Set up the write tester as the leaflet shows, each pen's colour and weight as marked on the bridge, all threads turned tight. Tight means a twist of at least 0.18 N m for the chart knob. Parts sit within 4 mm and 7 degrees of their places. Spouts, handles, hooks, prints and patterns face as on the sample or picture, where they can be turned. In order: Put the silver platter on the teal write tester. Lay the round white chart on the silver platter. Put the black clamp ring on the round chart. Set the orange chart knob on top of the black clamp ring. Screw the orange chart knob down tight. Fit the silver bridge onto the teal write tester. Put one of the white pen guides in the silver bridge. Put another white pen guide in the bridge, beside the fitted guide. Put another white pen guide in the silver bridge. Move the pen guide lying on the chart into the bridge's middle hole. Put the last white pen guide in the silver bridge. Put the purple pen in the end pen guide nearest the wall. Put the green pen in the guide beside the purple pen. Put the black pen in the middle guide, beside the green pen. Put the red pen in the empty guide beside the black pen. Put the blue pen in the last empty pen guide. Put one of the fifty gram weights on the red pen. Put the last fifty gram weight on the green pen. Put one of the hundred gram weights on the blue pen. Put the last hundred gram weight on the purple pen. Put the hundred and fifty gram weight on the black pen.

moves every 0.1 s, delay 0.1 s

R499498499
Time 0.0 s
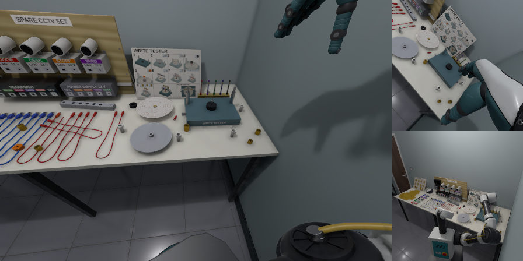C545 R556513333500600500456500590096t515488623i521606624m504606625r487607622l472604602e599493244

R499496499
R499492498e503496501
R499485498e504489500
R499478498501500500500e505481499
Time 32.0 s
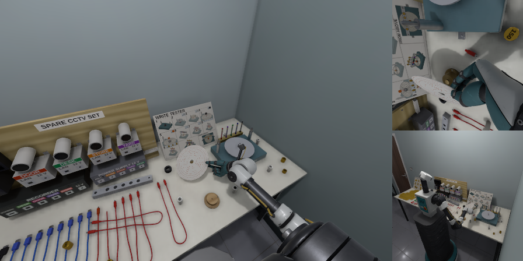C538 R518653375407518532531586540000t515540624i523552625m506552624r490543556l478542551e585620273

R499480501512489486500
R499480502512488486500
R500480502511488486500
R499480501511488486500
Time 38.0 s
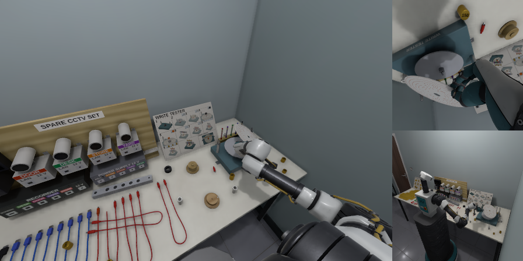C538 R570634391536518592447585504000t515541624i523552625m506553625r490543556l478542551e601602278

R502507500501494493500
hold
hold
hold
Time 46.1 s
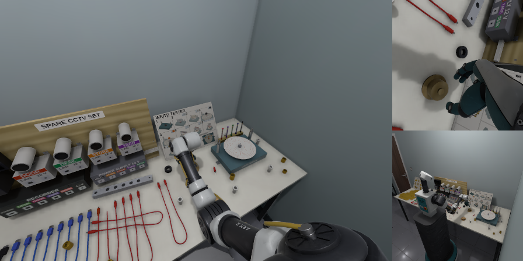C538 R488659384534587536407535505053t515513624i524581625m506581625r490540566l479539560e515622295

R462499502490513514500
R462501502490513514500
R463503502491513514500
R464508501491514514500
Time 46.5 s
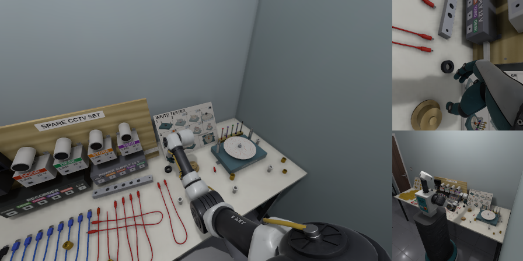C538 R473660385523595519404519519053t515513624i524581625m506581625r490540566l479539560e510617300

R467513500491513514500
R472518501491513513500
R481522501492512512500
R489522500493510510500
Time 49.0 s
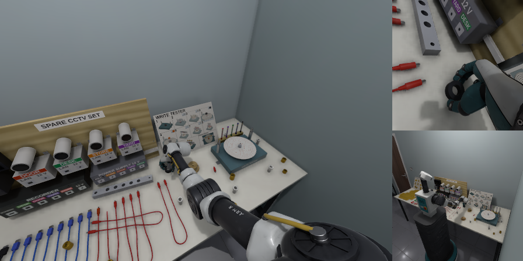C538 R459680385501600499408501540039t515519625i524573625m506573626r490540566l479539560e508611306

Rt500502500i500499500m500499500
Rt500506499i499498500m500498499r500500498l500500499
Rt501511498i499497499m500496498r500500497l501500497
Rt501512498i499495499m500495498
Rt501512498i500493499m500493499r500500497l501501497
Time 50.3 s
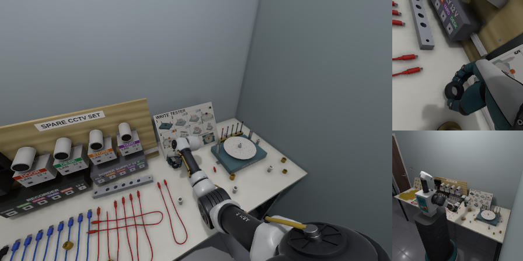C538 R477667385500600500410500544037t515520624i524572626m506572625r490541558l479540553e521620301

R558477502499506500500
R559477504499507500500
R559478506500508500500r500502499l500501499
R559478508500508499500
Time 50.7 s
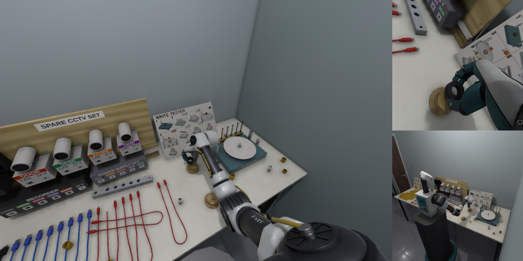C538 R499658387500600500414500551037t515520624i524572626m506572625r490542556l478541552e539622301

R559479508500509499500
R558479511500510500500
R558481513500511500500
R557481516500512500500
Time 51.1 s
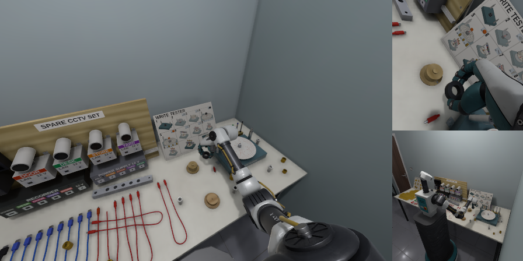C538 R521651391500600500421500562037t515520624i524572626m506572625r490543556l478542551e558618302

R557483518500513500500
R557484521500514500500
R556485523500514500500
R556486526500515499500
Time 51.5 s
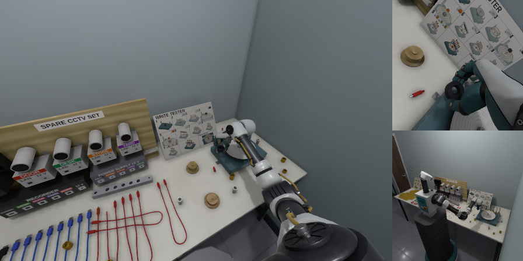C538 R543646399500600499434501575037t515520624i524572626m506572625r490543556l478542551e572610305

R555488527500516499500
R554491528501517499500
R554494529501517499500
R550502528501517500500
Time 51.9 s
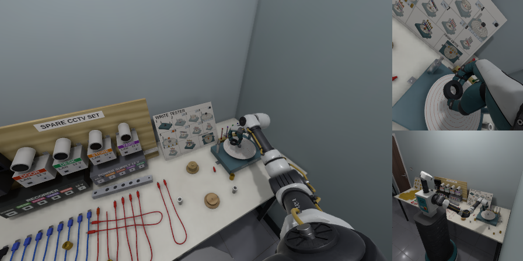C538 R564643410500600499451501587036t515520624i524572626m506571625r490543556l478542551e574602311

R544512525501517500500
R530520516500515499500
R516521508500511499500
R505516501501506499500
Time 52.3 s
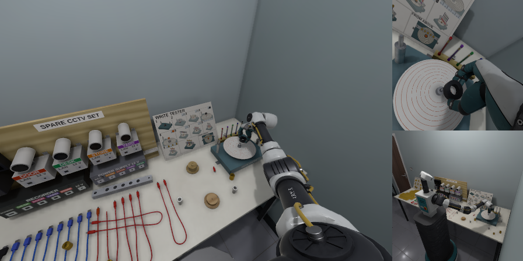C538 R578649418500600499469501595036t515520624i524572626m506571625r490543556l478542551e568596318

hold
R499501497501501499500
hold
Ri498493498m500497499
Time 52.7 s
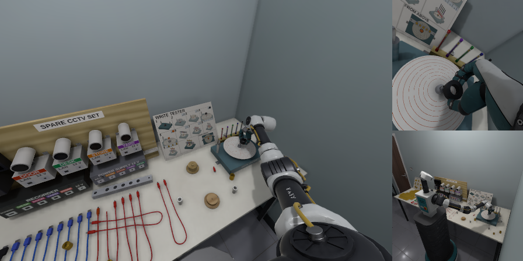C538 R578652418500600500472500596036t515520624i524572626m506571625r490543556l478542551e568597317

hold
hold
R499497498
hold
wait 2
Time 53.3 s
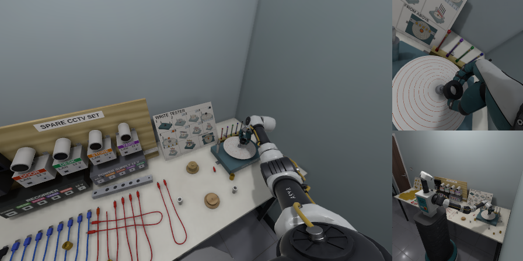C538 R578652418501600500472500596036t515520624i523572625m506571625r490543556l478542551e568597317

hold
R499497497
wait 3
R491500496500500501500
R484504494
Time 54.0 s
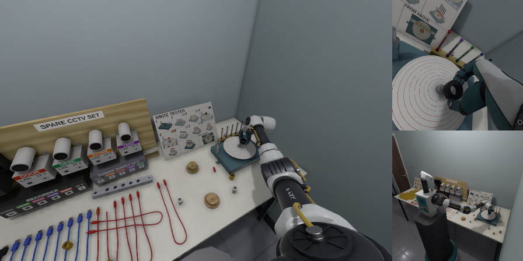C538 R578652418500600500472501596036t515520624i523572625m506571625r490543556l478542551e568598317

R484510494
R492514496
R498513498
R500510498
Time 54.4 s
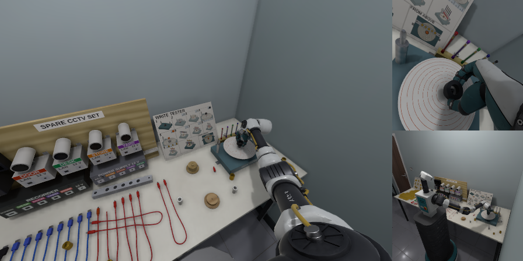C538 R573657417500600499472501596036t515520624i523572625m506571625r490543556l478542551e566601316

R500507498
R499507497
R499504497
hold
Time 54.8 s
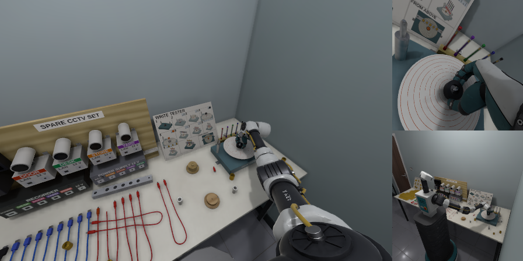C538 R573660417500600500472500596036t515520624i523573625m506571625r490543556l478542551e565601316

hold
hold
R499498498t501506499i500496500m500498500
Rt500499500i500499500m500499500
Rt500498500i500502500m500502500
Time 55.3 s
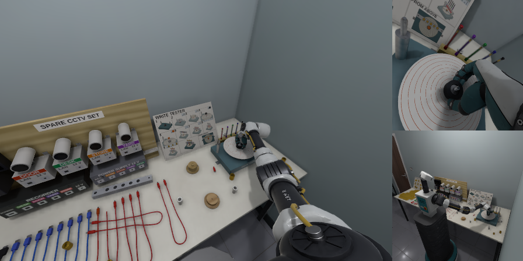C538 R573661417500600499472500596037t515520624i524573626m506571625r490543556l478542551e564600317

Rt500496500i500504500m500504500
Rt500494500i500507500m500508500r500499502l500499501
Rt500495500m500507500r500497503l501497503
Rt500497500i500503500r500498506l501498505
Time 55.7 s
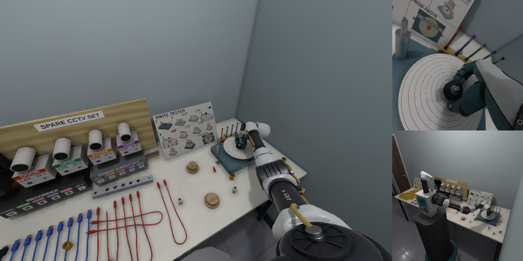C538 R573661417500600499472500596050t515514624i524579626m506578625r490542558l478540552e564600317

Rr500499504l500499503
Rl500500502
Rr500500502l500500502
R500491498t500503500i500499500m500499500r500500505l501500504
R499481497500499500500t501507500i500497500m500497500r500500503l501500503
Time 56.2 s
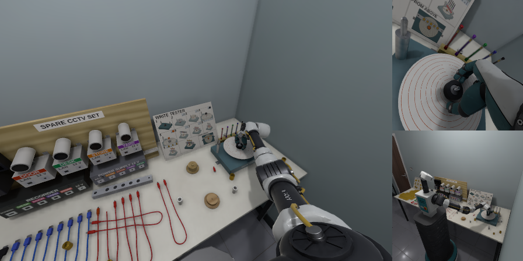C538 R573661417500600499472500596052t515513624i524580625m506580625r490541562l478539556e565600317

R496473492500497500500t500502500i500499500m500499500r500500503l501500502
R489471482500493500500t500505500i500497500m500497500r500499500
R482475471500490500500t499500500i500499500m500499500r500500501
R474485460500488500500t500505500i500497500m500498500r500500499
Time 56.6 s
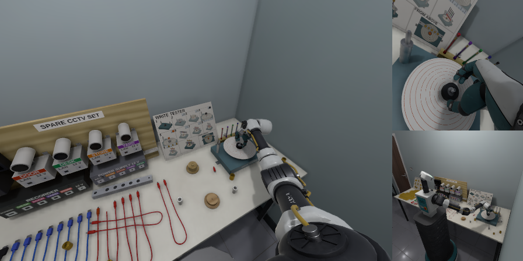C538 R571652413500600500466500594044t515518624i524578626m506577625r490540566l479539559e573604310

R468495453500488501500t500501500i500499500r500500501
R466502450500487501500t501505499i500497499m500497499r500500499
R466503451500487501500t500498500i500499500m500499500r500500501
R466503451499487500500
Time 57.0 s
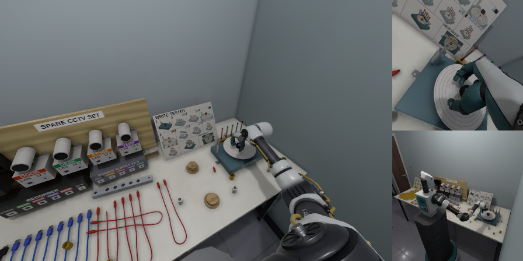C538 R559650397500600500451500587038t515522624i524575625m506575625r490540566l479539559e587607295

R467503453499488500500
R470503456499489501500
R475503463499490501500
R481501472500492501500
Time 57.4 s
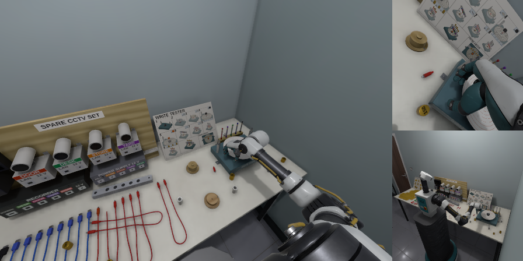C538 R548652380500600500439500579041t515519624i524575626m506575625r490540566l479539559e595605287

R486500482500495500500
R493499491
hold
hold
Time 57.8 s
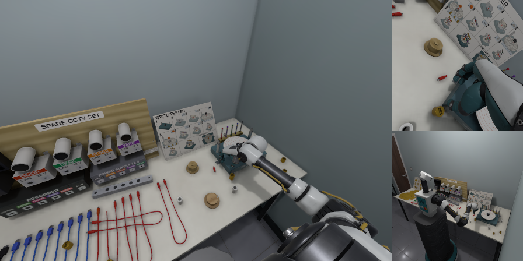C538 R543652373500600500434500575041t515519624i524575626m506575625r490540566l479539559e596605285

R499499500
hold
B499504506
B498512520
B496523537
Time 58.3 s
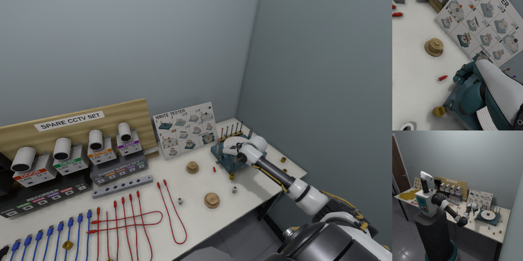C538 R543653373500600500434500575041t515519624i524575626m506575625r490540566l479539559e594605285

B494533553
B493540564
B492543569
B492543568
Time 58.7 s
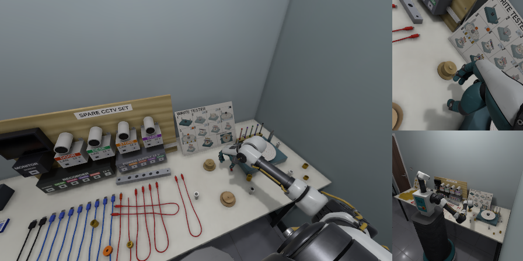C538 R542652373500600500434500575041t515519624i524575626m506575625r490540566l479539559e592606285

B492539562
B494531551
B496521536
B498511519
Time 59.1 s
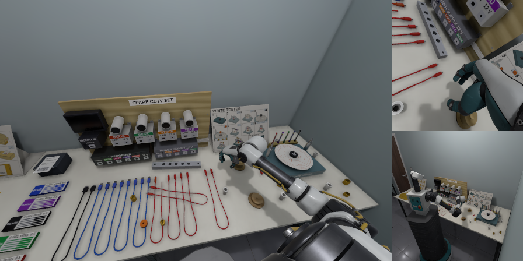C538 R544652374500600500434500575041t515519624i524575626m506575625r490540566l479539559e596605286

B500507512
B503512520
B505524538
B506534554
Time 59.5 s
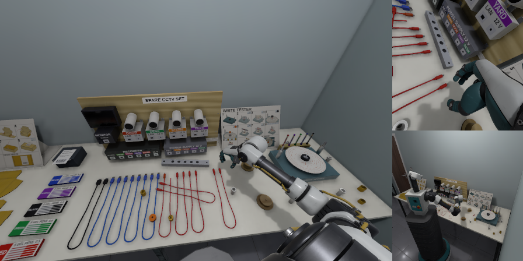C538 R543653374499600500434500575041t515519624i524575626m506575625r490540566l479539559e591605286

B506541564
B507545569
B507545569
B506540562
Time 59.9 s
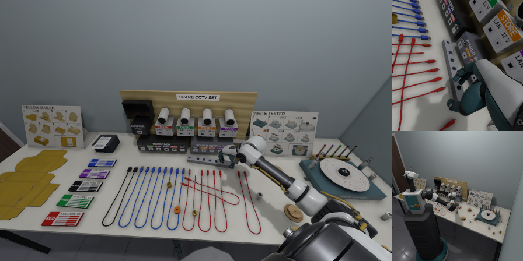C538 R543652373500600500434500575041t515519624i524575626m506575625r490540566l479539559e592606286

B505530549
B503520533
B502509516
hold
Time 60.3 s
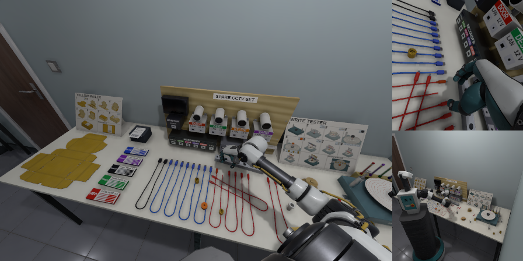C538 R545653374500600500434501575041t515519624i524575626m506575625r490540566l479539559e598605285

hold
hold
hold
hold
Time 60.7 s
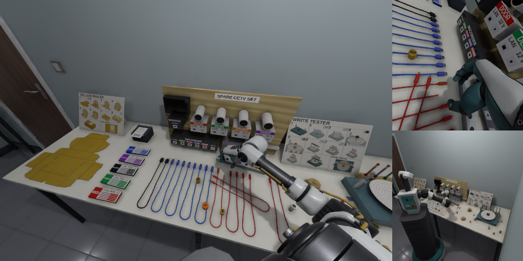C538 R543653373500600500434500575041t515519624i524575626m506575625r490540566l479539559e595605284

hold
hold
hold
R494501492500498500500
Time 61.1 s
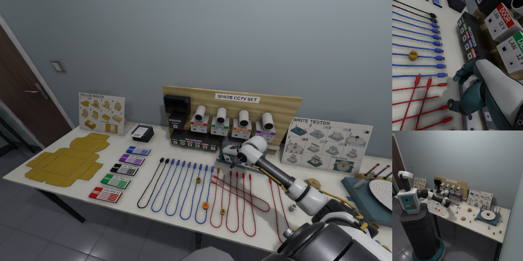C538 R543652374500600500434500575041t515519624i524575626m506575625r490540566l479539559e596605285

R487504482500495500500
R478508469500492500500
R473510461500490500500
R469512455500488500500
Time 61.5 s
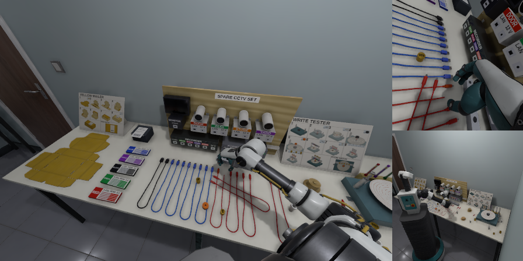C538 R538655366500600500429500570041t515519624i524575626m506575625r490540566l479539559e596608279

R468513453500487500500
R468513454500488500500
R469513455500488500500
R469513455500488500500
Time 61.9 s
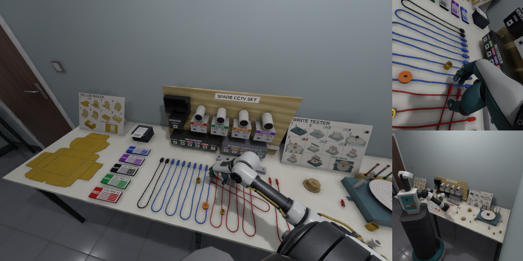C538 R526660349500600500419500558041t515519624i524575626m506575625r490540566l479539559e590618268

R469514457499488500500
R473519463499489500500
R479523472499490500500
R488523483500493500500
